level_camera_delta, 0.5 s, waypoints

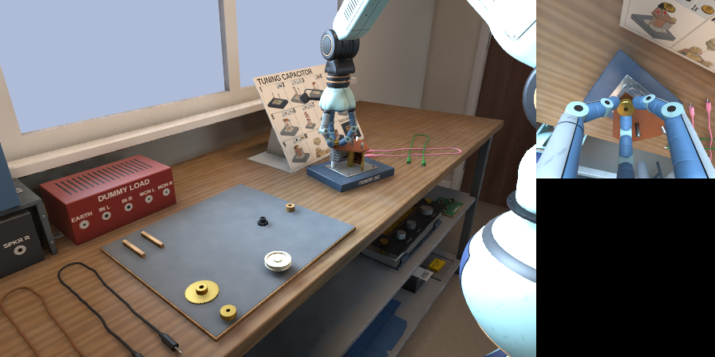R 177 325 980, 1 100 0, 76 0 65, 19, tips 0 -18 146, 16 10 145, -14 9 145. Base. Camera 1234, -1 40 91, 100 3 0

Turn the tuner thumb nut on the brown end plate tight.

R499499499500626500485t500518490i479487486m520488487 B500500500
